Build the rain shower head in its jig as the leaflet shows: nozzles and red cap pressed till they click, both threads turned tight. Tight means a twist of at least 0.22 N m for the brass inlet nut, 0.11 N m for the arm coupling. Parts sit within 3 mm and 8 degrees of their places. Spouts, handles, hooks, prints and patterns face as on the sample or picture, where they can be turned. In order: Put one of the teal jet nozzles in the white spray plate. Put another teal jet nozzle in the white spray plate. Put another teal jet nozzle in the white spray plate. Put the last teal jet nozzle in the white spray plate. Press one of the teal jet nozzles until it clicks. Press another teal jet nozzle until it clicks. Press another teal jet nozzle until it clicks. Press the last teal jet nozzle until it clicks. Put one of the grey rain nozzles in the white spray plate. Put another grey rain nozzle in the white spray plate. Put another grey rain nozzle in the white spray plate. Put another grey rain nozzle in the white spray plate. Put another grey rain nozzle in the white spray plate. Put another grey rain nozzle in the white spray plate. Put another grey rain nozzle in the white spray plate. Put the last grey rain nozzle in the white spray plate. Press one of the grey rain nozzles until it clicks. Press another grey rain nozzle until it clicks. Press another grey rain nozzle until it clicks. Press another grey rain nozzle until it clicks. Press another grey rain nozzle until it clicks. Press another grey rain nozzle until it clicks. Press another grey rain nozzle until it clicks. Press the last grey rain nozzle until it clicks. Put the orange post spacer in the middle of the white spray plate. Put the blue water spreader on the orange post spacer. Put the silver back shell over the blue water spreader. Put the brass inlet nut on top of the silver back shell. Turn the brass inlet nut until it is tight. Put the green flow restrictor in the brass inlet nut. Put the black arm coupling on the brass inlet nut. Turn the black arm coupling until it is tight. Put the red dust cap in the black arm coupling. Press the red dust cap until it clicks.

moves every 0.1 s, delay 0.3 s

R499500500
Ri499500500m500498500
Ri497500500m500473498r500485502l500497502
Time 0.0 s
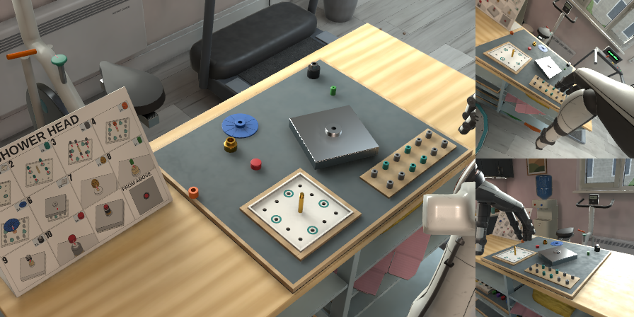C543 R634726500499600501435499576136t521485675i530648677m506649678r482650673l460647646e590661402

Ri494500500m501437479r501441491l502469509
Ri493500499m502423446r502416458l509424494
Rm503445439r503429424l511414454
Rm502477457r501468434l507445436
Rr501494465l501486451
Rm500498491l499502478
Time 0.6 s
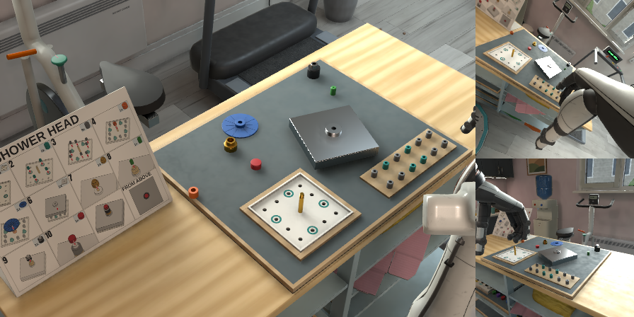C543 R634727500499600501435499576104t521484675i523646677m507573640r484573647l466588650e590661402

Ri499501500m500500493r501500497l501501492
R495499501t500506501i500496500l501500495
R488499505499500499500t500511501i500490500
R478499509t500513501i500488500
R468500513t500513500i500489500
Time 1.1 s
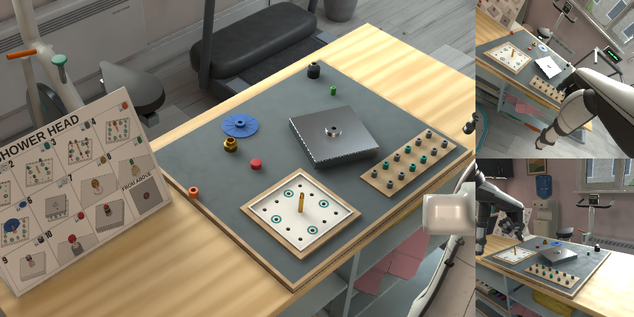C543 R634727500499600501435499576097t521484675i521644678m509562606r486557594l469555586e590661402

R460499515t500512500i500488500
R454499516t500513500i500488500
R449499514t500513500i500489500
R448499512t500512500i500488500
R447499510t500511500i500488500
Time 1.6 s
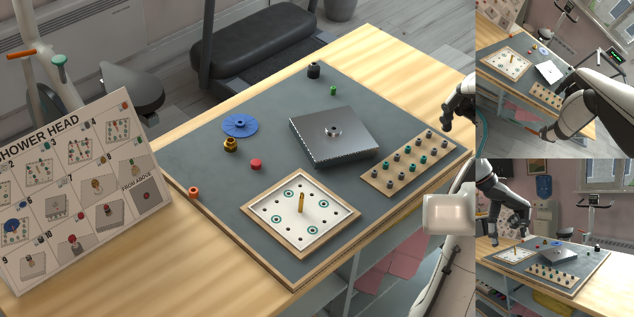C543 R618727506500600499435501576067t522505676i522624678m509562605r486557593l469555585e586660400

R448499508t500510500i500488500
R447499505t500510500i500488500
R447499503t500509500i500488500
R447499501t500510500i500488500
R447499498t500510500i500487500
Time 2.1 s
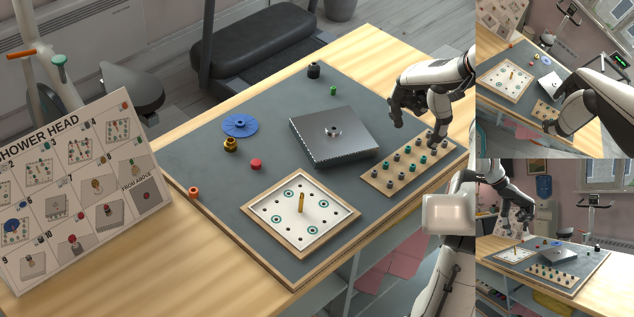C543 R590727511501600499435502576040t522523677i522606678m509562605r486557593l469555585e582660394

R446499495t500511500i500494500
R445499493502500501500t500511500i500494500
R447499491t500506500i500498500
R446499488t500508498i501487497m500500498r500501499l501500499
R450499487t500501500i500499500m500500501r500501500l501500500
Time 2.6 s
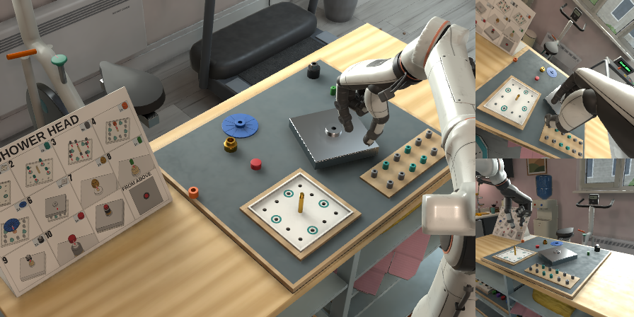C543 R561727510501600499435502576016t522538677i522589678m509562605r486557593l469555585e581660387

R458499488t500502499i500498499m500500501
R468500490t501511497i502492497m500500498r500500498l500501498
R478500492t499501500i499503500m500500499r500500501l500500501
R488499495t500501500i499500500r500499500l501500500
Rt500505499i500496499m500500497r500500497l501500498
